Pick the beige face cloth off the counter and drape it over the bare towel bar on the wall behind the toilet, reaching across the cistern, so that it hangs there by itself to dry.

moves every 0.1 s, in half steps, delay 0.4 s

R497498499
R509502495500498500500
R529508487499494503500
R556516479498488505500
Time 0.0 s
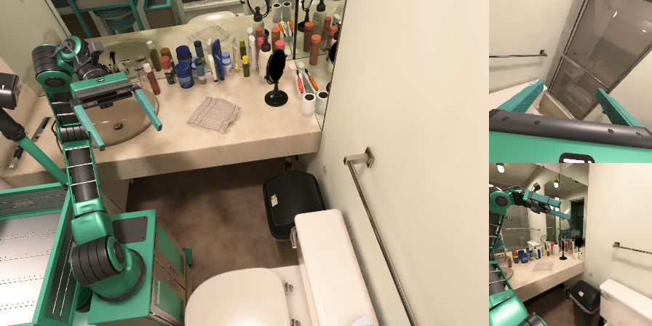C554 R423624365554529421426472439128e330680429

R577522471498482505500
R590526466498478507500
R595528464498476507500
R599528463498476507500
R603530461499474509500
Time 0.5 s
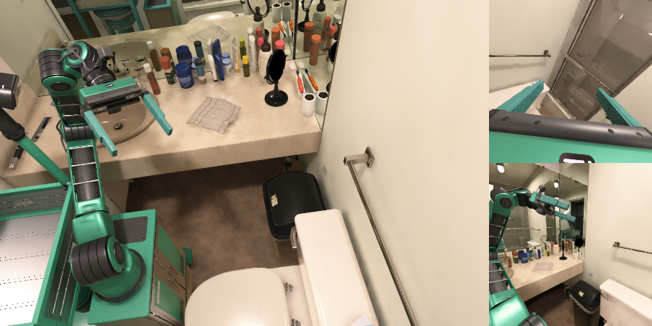C554 R432626362558530425431469434128e333681430

R599528463501472508500e568452493
R600528464501470508500e570444486
R601528466504470509500e571430478
R602528466506470511500e572416464
R599526469509468512500e574404453
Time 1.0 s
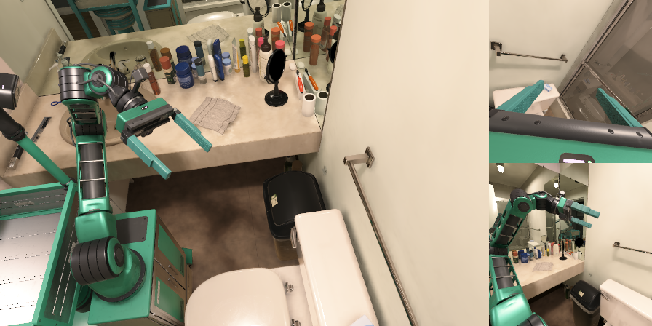C554 R459634352571535438449464422128e345675431

R596526472511464513500e575394438
R585522476513464512500
R576518480516466513500
R562512487518468513500
R550510492519470512500
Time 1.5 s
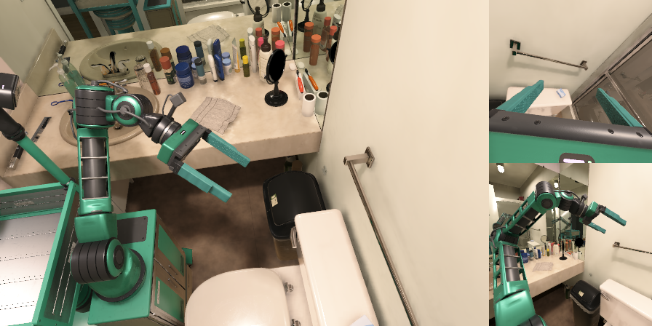C554 R486642343580545461476464410128e359656423

R538506498520472514500e556414393
R527500503520474514500
R516496503519480510500
R503494503515484507500
R500496504508490505500
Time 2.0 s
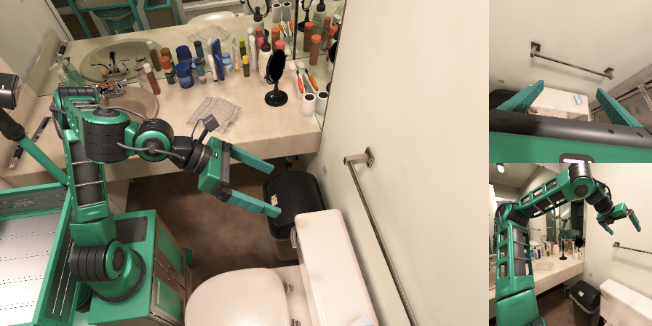C554 R504647339580559492507478403128e370628400

hold
hold
R496498500502500499500
hold
hold
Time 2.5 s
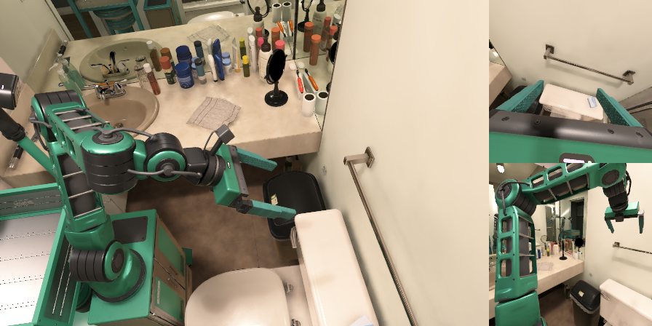C554 R508647340575565511522491403128e375614379

hold
R495498498
R493498498
hold
hold
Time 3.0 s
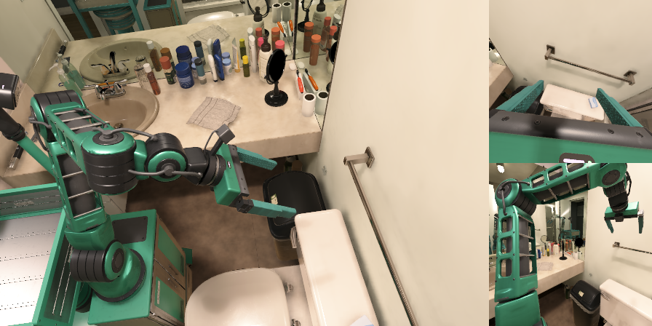C554 R508647340575565512522492403128e375614378

hold
R496496501503496503500
R496494506511490507500
R495494510518484513500
R493494520523480515500
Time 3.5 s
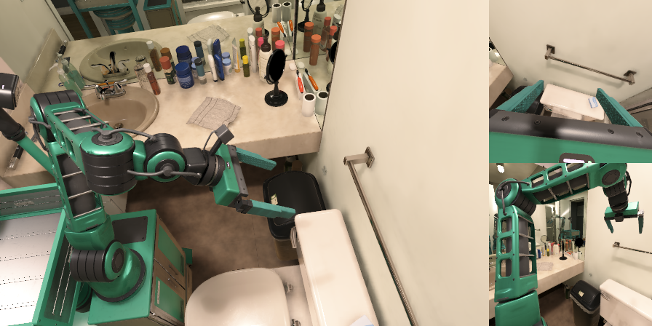C554 R507647339575565512522492403128e375614378

R489498528525478514500e525462379
R483502539525478516500e524470378
R482508543520482514500e519478392
R482512543517484511500e514484407
R480516550515484511500e516490417
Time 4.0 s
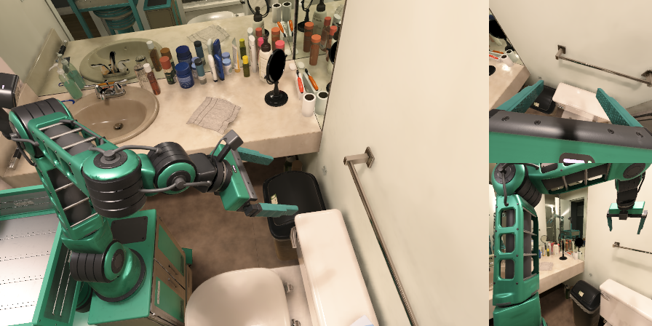C554 R507646343566569530534508406128e376607362

R475518559515484511500e522494438
R473522576514484510500e530500472
R472534590514486508500e530504489
R473540593511490507500e531506514
R473546604508492505500e534510545
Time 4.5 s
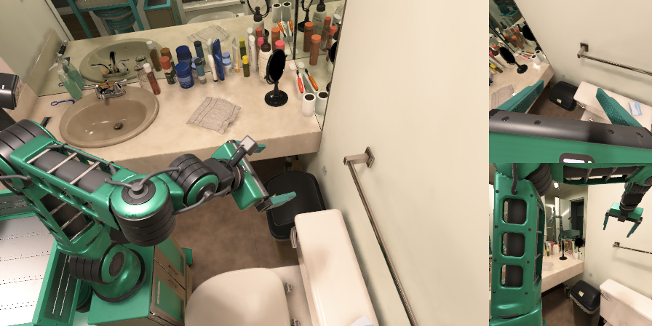C554 R505649354551569551546528416128e378602340

R475552608506494504500e537512576
R478552605503494503500e538516595
R479552602e535518598
R480552600e528518590
R480552600e524520587
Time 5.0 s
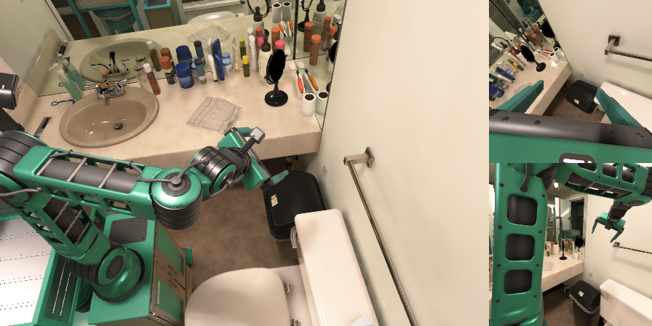C554 R501660378539567563552541425128e378601332

R484554598497502499500e525524589
R484556598e526526591
R481556597497500499495e525530593
R480556593497500497500e523532594
R477558597495500498484e521536595
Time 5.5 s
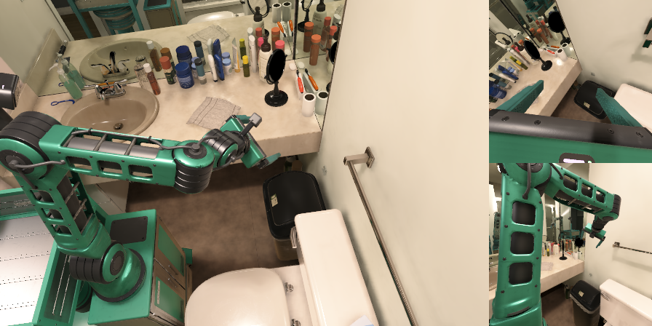C554 R499675404536567565553542427128e378603347

R475556593497498497500
R473556592496498495472
R467556594496498495500
R463556593495496493489
R460556588495494493500e506544577
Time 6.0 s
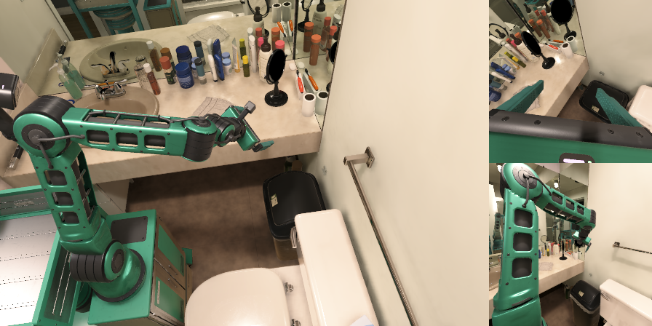C554 R495692430537569562553539425119e377607364

R453556586495492493488e502544572
R448556584496492491500e493546573
R442556580496490489489e486546570
R434554574495486487500e479544563
R427550568494484485489e474542557
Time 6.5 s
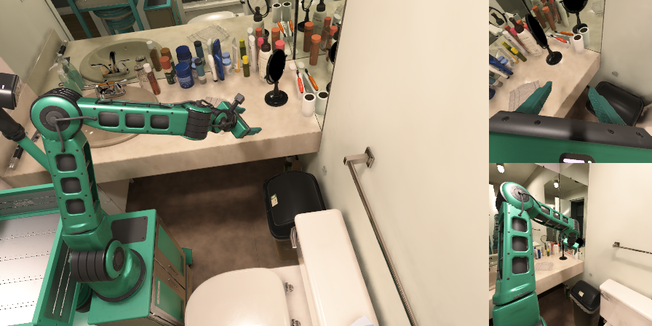C554 R487708454537570561558534426077e373615382

R416548560494482483500e465538549
R408546552493480481491e460536541
R407544548494478483500
R405548549494478483500
R410552549496480484500
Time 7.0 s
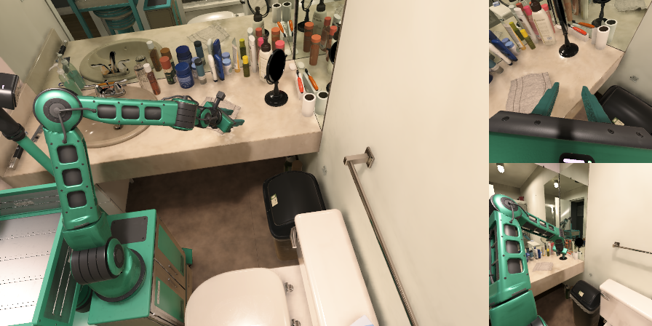C554 R470723474537569562570523432055e363624395

R413554552497482486500e468548544
R421558558495484487500e473554547
R429558561496486489500
R438560562497490493500
R453554556500494496500
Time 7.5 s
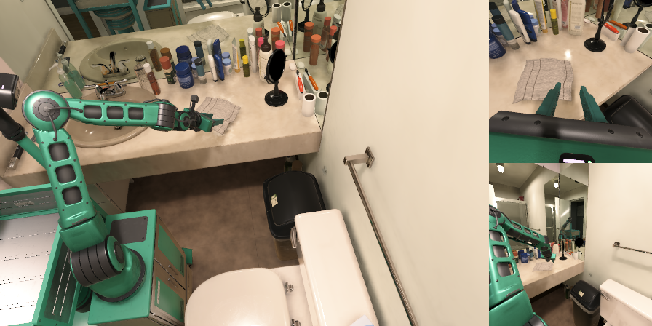C554 R446737487536566566584508446046e346631402

R465548548499496498500
R477536536
R490516519
hold
hold
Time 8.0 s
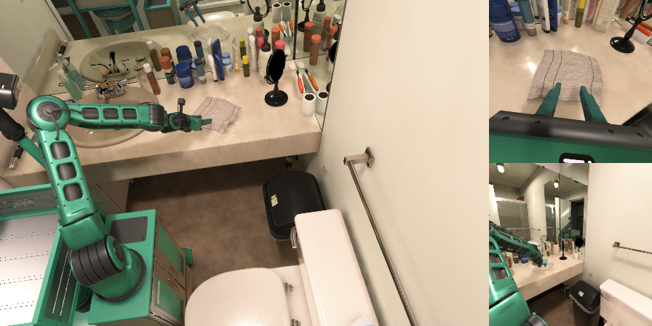C554 R431753503534566567589501455046e335645411

hold
hold
hold
R500498500
hold
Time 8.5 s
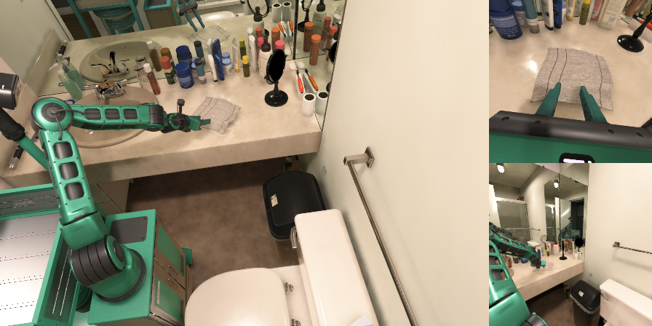C554 R429756506534566567589500455046e333650414

R498498501
hold
hold
R499500498501498497500
R501504497
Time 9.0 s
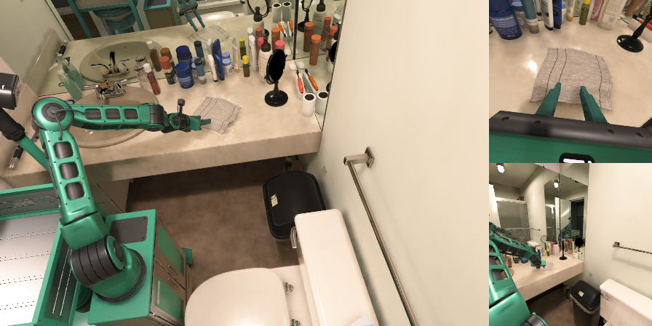C554 R429756506534566567589500455046e333650414

R500506496500498500500
R500508496e534508515
R502508495500498500500
R500508496
R502508495499498498500
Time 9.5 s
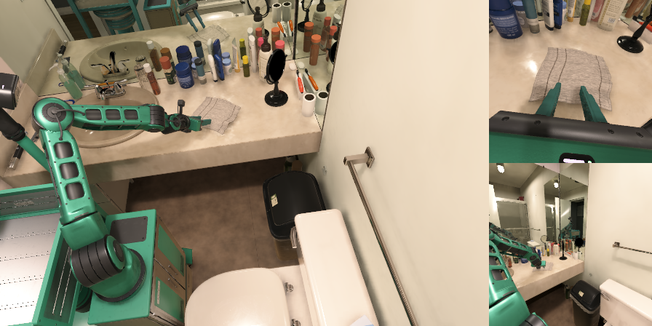C554 R429757506534565568590500456046e333650415

R500510496500498500500
R499510498
R498510501
R498510501
R497510499
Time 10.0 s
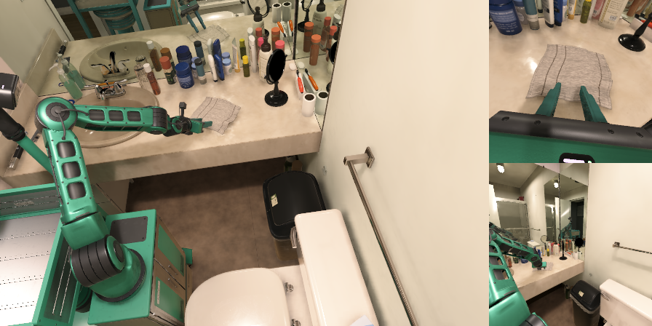C554 R430759505533565568590499457046e335651416

R497510499
R497498499
hold
hold
hold
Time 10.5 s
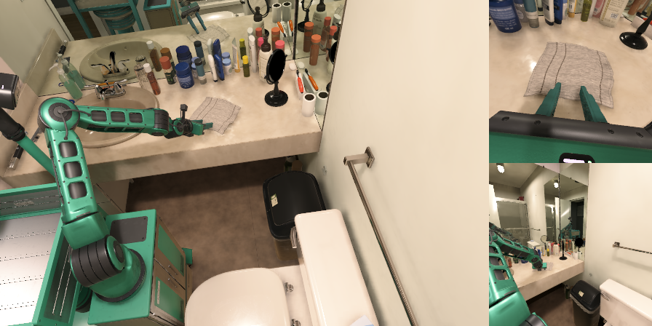C554 R430762505532565569591500458046e336653417

hold
hold
R498502501
R498504501499500498490
R497504499
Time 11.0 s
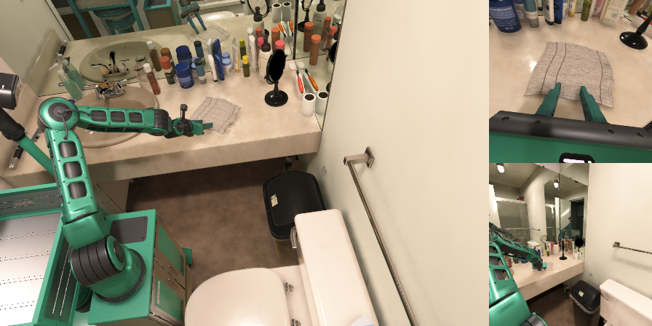C554 R430762505532565569591500458046e336653417

R495504498500500500490
R497504497498500501490
R497504497498500501490
R497504497498500501490
R496504495
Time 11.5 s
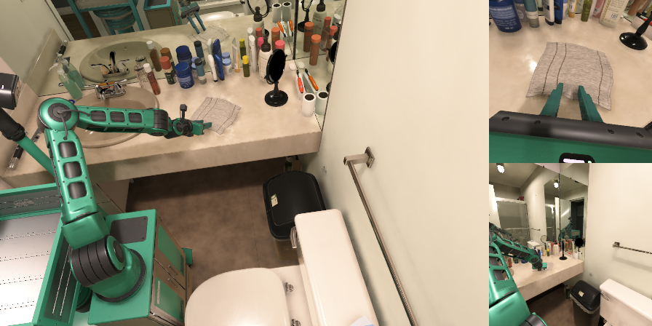C554 R430762505533565569591500458036e335653417

R494504496498500501490
R495504498500500500490
R495504498500500500491
R497504497498500501492
hold
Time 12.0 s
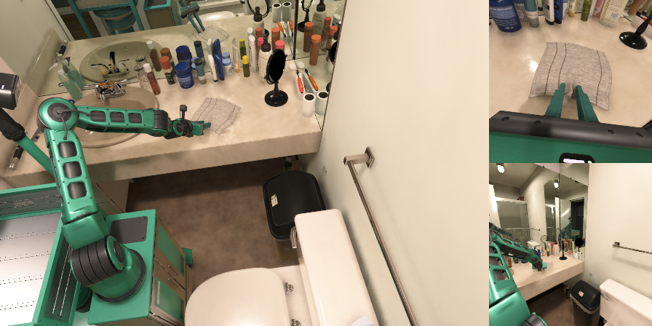C554 R430762504532565569591500458018e335653417

hold
R513488499
R530468501
R552444502
R560432501500502500500e568474500
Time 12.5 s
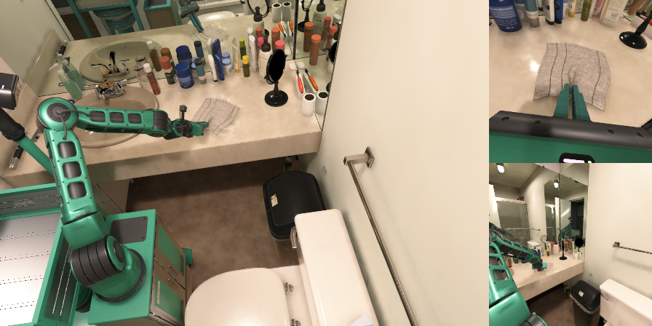C554 R430762504532565569591500458008e335653417

R573420494e575470495
R576416491500504500500e574472493
R577416484500506500500e570476493
R575420478500506500500e566480492
R575424472499508498500e563482491
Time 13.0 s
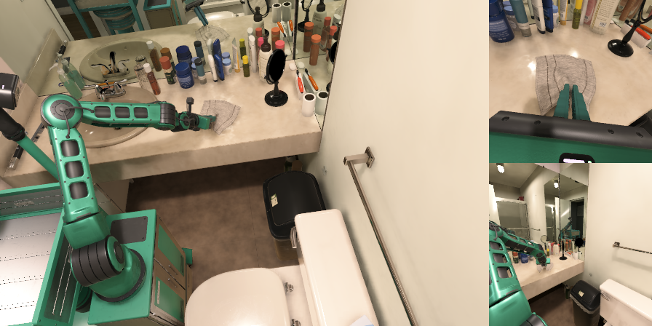C554 R442750504533565568590500457008e342648415

R575424467500510500500
R574426459502512499500
R573428451501514497500
R571432443499516498500
R568434438500516500500e549482483
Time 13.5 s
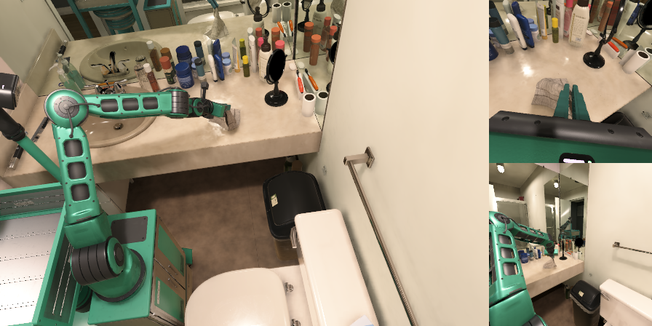C554 R463729498537565566587499451008e354638410

R567438430502518499500e549482482
R565438424501520497500e542484482
R558442422499520498500
R557440419499520498500
R554440416499518498500
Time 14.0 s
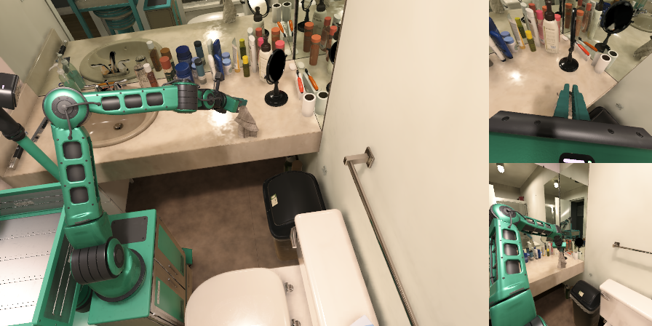C554 R483711483546565561580500440007e361631403

R551440414499518498500
R548438411502518499500
R544438413502518499495e536484478
R539440410499518498500e536484476
R536438409499518498500
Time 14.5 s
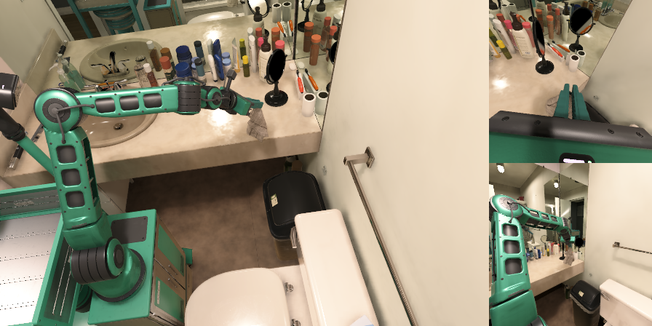C554 R499696462556564552568499427007e364624395

R533440411499516498500
R533438406499516498500
R530440410500516500500
R527438407500516500500
R524438405499516498500
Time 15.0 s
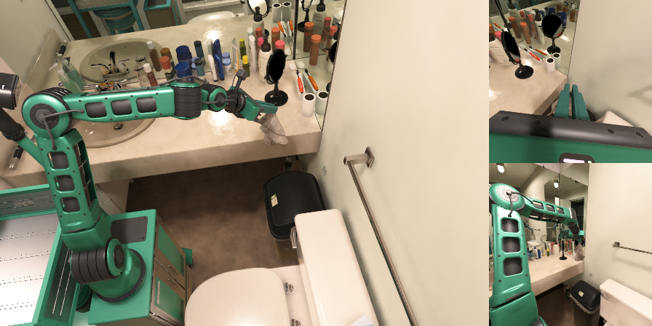C554 R511681438564564543556499417003e366617385

R522436404499516498500
R522440406499516498500
R524440405501514497500
R527442407501514497500e550492473
R530444405500516500500
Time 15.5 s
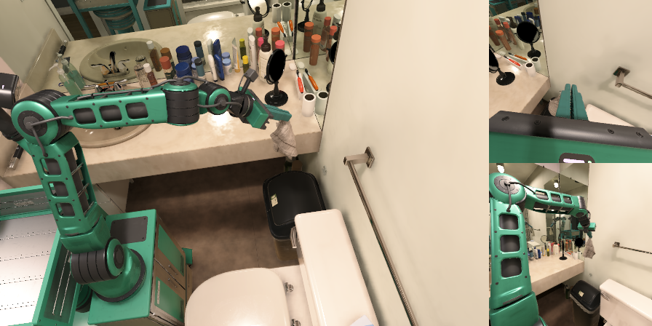C554 R519665413570563533543499410003e368612377

R535444406500516500500
R541448410499514498500
R546450412499514498500
R551454414499514498500
R556458417501512497500
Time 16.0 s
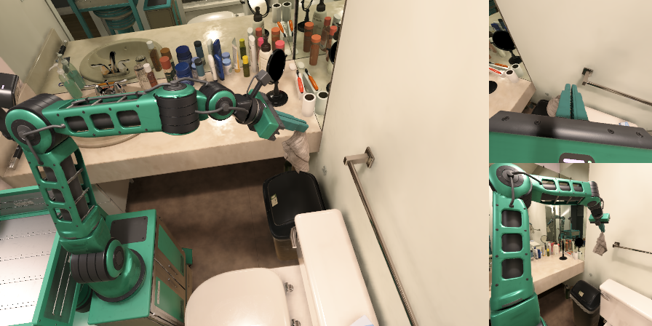C554 R528650388574563524531500405003e372608368

R564462420501512497500e616526495
R567468428501512497500e630538504
R570478435499510498500e635542494
R571482439499510498500e634546475
R574484442499508498500e636550459
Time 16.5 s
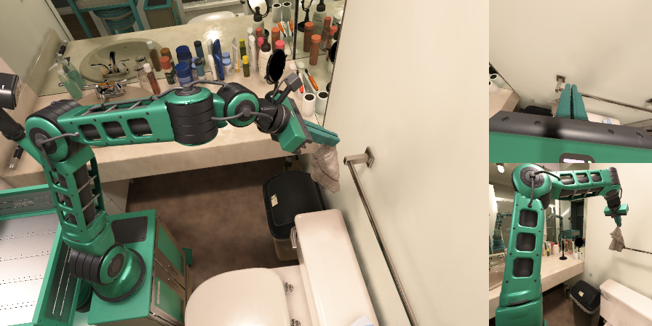C554 R543639365576563515520500402003e386608361

R570492452499506498500
R552494463501506497500
R534496476
hold
hold
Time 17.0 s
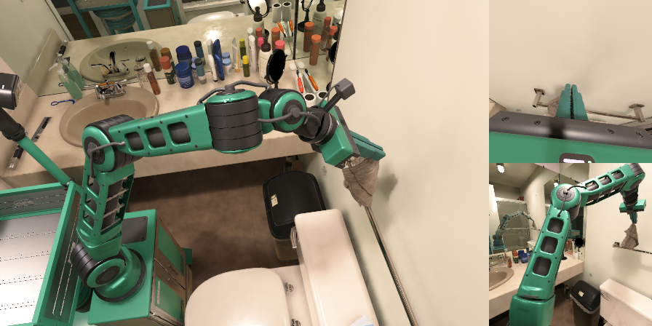C554 R563634349577563508511499401003e413615356

hold
hold
hold
hold
hold
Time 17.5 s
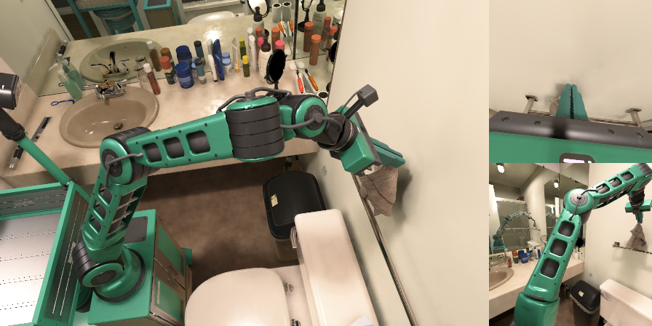C554 R570633345578562507509500400003e423619349

hold
hold
hold
hold
hold
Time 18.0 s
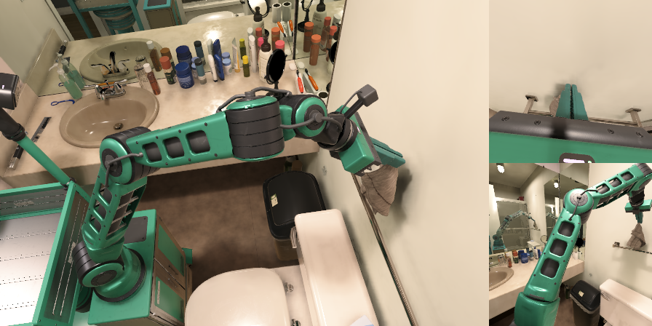C554 R570633345578562507509500400003e422619350

hold
hold
R513506501500500500500
R532514501
R538538498
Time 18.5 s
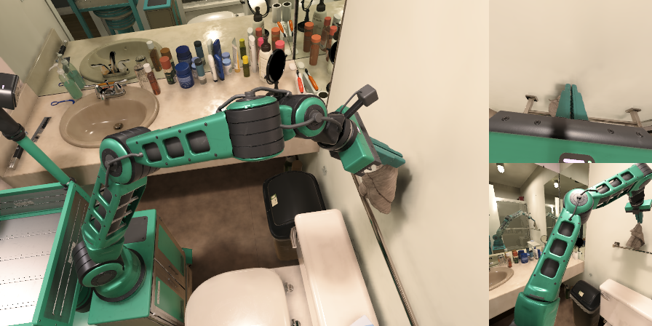C554 R570633345578562507509500400003e422619350

R528552500500498500500
R514568503
R502578499501500502500
R493576503
R494582500499502503500e519526538
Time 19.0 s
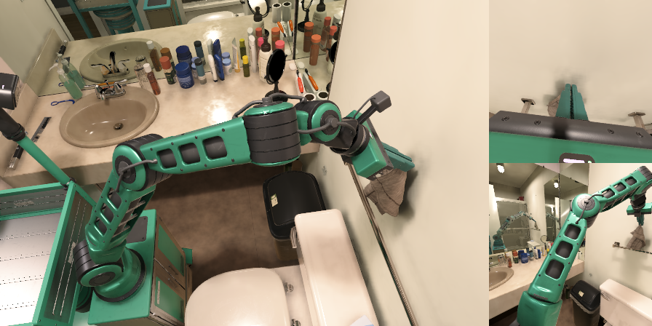C554 R576639345578562507510500400003e429622347

R488580502
R480572497499500503500
R461560498
R442542494
R428526495
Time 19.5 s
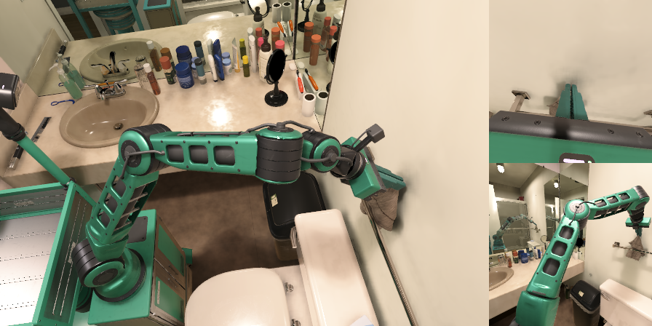C554 R578660345577564508510500401003e428625358

R427524493e468494527
R436532494499502498500
R454548496
R470558499499500498500
R482560498500500496500
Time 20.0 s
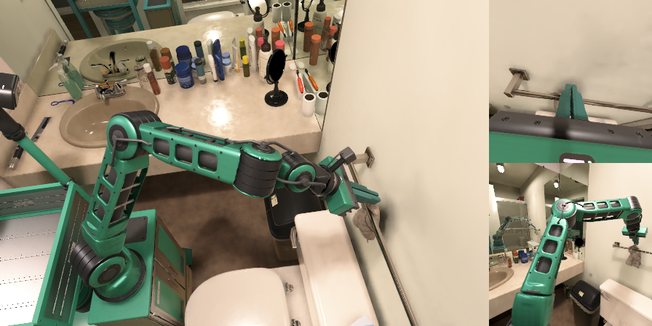C554 R565673343576564508511500401003e419624369

R492562501
R498560501499502496500
R504554499499502496500
R505552502500500496500e548536514
R507544502
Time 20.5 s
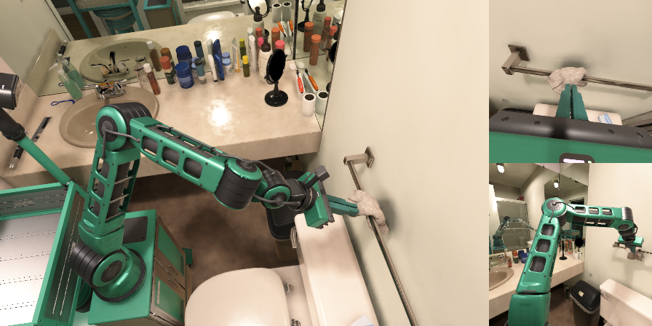C554 R557688343578562508510500401003e411623376

R507536502501500497500
R504520500
hold
hold
hold
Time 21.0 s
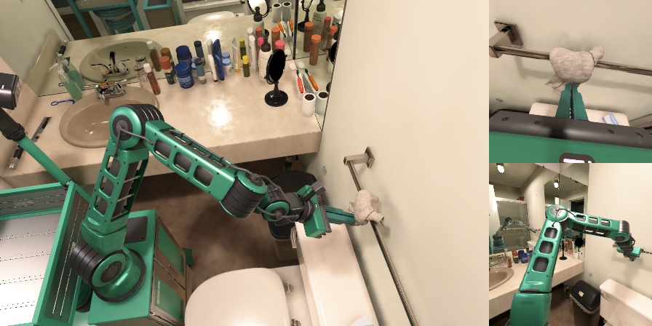C554 R559702343580559508510500401003e416628380

hold
hold
R498494501
hold
hold
